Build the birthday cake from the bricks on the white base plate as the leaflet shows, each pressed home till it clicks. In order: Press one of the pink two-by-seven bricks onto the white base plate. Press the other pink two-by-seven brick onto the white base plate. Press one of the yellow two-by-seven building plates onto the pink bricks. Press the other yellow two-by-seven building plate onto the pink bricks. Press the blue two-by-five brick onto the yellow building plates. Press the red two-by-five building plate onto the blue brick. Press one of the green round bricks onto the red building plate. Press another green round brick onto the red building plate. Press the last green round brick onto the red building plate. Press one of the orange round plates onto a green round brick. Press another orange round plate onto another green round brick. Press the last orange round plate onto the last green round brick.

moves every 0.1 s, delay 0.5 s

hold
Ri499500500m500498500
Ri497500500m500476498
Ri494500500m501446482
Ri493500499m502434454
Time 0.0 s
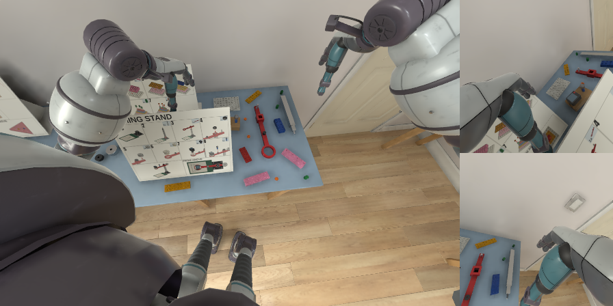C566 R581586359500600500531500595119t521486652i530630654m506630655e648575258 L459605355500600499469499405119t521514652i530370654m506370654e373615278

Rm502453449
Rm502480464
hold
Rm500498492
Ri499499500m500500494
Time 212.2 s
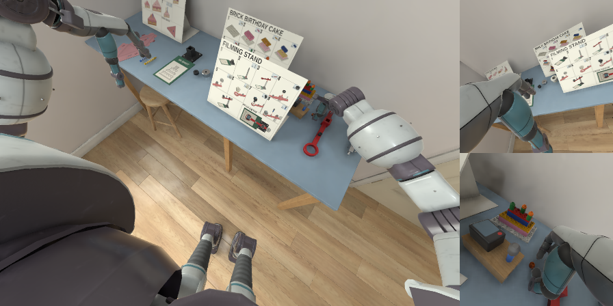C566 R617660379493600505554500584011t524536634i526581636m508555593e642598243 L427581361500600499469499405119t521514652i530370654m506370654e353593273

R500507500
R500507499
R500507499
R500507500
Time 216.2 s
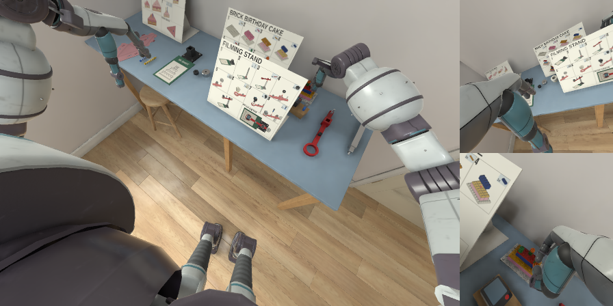C566 R606638410492600505538498592001t524542634i527571636m509555579e631589273 L427581361500600499469499405119t521514652i530370654m506370654e353593273

Rt501505497i501495497
Rt501504498i501496498
R500501500
R501503500t500504498
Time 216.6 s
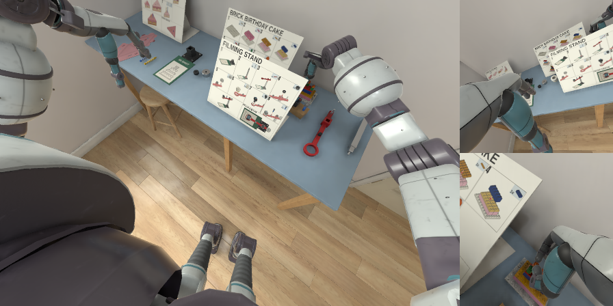C566 R602640421493600506533497594001t524542634i528571636m509556579e624588280 L427581361500600499469499405119t521514652i530370654m506370654e353593273

R502505501
R502507501
R501508500
R500508500
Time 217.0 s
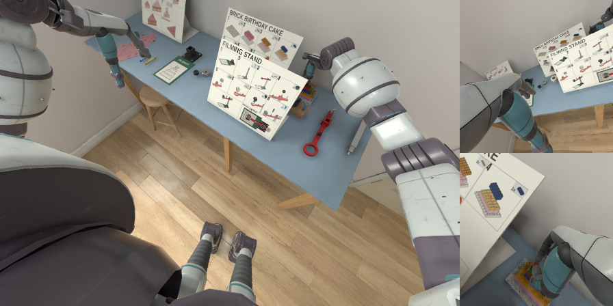C566 R601641422493600507532496595001t525541633i528571636m509556579e624589280 L427581361500600499469499405119t521514652i530370654m506370654e353593273

R500507500
hold
hold
R500504500t501506498i501494497
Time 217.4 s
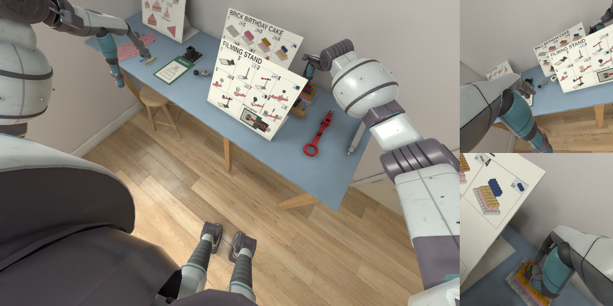C566 R602644422493600507532496595001t524541633i528571636m509556579e623590280 L427581361500600499469499405119t521514652i530370654m506370654e353593273

R500507500
R500509500t501508497i501493496
R500510499i501492496
R500511500t501509496i501491495
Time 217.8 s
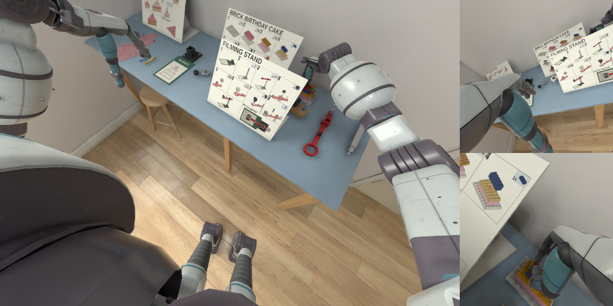C566 R602646422493599507532496595001t524541633i528571636m509556579e623590280 L427581361500600499469499405119t521514652i530370654m506370654e353593273

R500510500
R500507500
R501505499t502509497
R501504499
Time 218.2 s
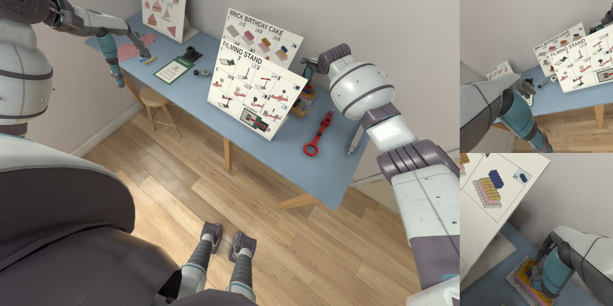C566 R602646422493599507532496595001t524541633i528571635m509556579e622591281 L427581361500600500469500405119t521514652i530370654m506370654e353594273

hold
hold
R500501500
hold
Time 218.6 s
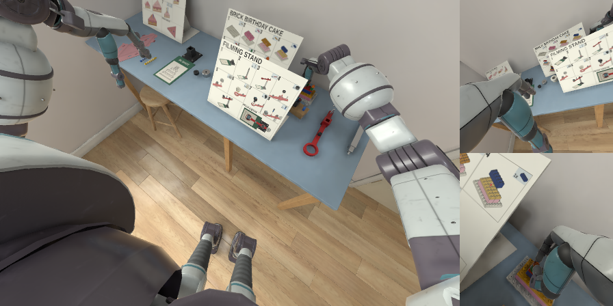C566 R602647422493599507532496595002t524541632i527571635m509556579e622591281 L427581361500600499469499405119t521514652i530370654m506370654e353594273

hold
hold
R500500500
hold
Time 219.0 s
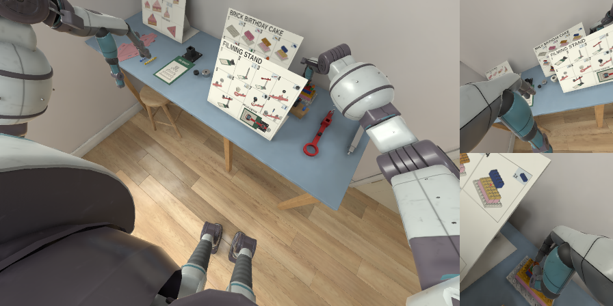C566 R602646422493599507532496595001t524541633i527571635m509556579e622591280 L427581361500600499469499405119t521514652i530370654m506370654e353593273

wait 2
R500501500t501507498i501494497
R500503500t500502499i500498499
R500505500t500499500i500501500
hold
Rt500498500i500501500
Ri500502500
Rt500496500i499504500
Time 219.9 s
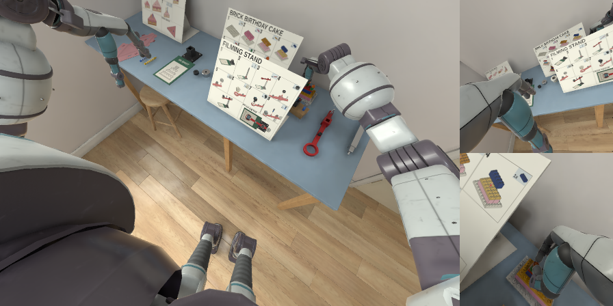C566 R602646422493600507532496595001t524541633i527571635m509556579e622591280 L427581361500600499469499405119t521514652i530370654m506370654e353593273

Rt500492501i498510500m500499505
R500500500t500489501i498512500m500500507
Rt500490500i499511500m500500507
Rt500491502i499510500m500500507
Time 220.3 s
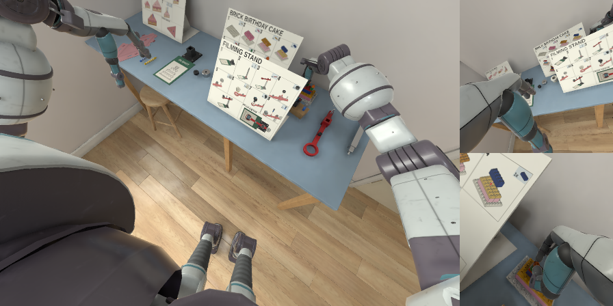C566 R602647422493600507532496595004t524540633i527572635m509556579e622591280 L427581361500600499469499405119t521514652i530370654m506370654e353593273

Rt497491507i498510504m500499506
Rt497490512i497510509m500499505
Rt497495508m500499503
Rt499498503i499503505
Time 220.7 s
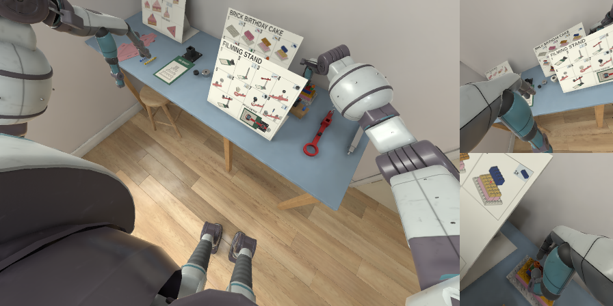C566 R602647422493600507532496595019t524530633i526583635m509556584e622591280 L427581361500600499469499405119t521514652i530370654m506370654e353593273

Rm500500501
hold
Rt501500499
R500499500
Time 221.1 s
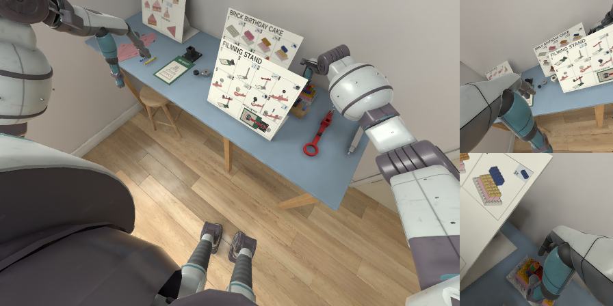C566 R602647422493600507532496595037t521518643i523597642m509554592e622591280 L427581361500600499469499405119t521514652i530370654m506370654e353593273

R500498500
R500496500
R500494500
R501491500
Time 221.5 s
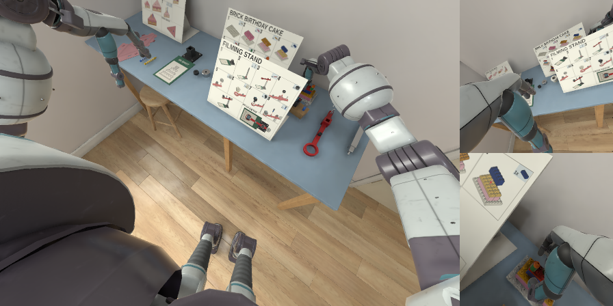C566 R602647422493600507532496595037t521518644i522598645m509554593e622591280 L427581361500600499469499405119t521514652i530370654m506370654e353593273

R504485499
R511481496
R525482491
R539487487
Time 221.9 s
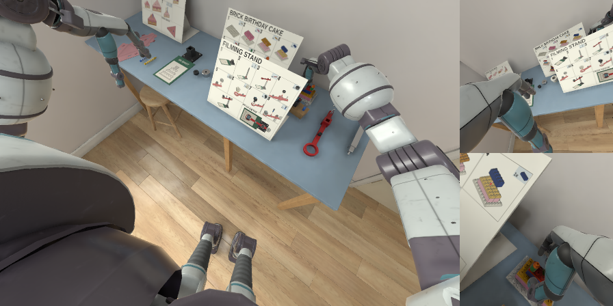C566 R602647422493600507532496595038t522518643i522598645m509554593e622591280 L427581361500600499469499405119t521514652i530370654m506370654e353593273

R547488484e525489481
R548486484
R547487484
R543491485
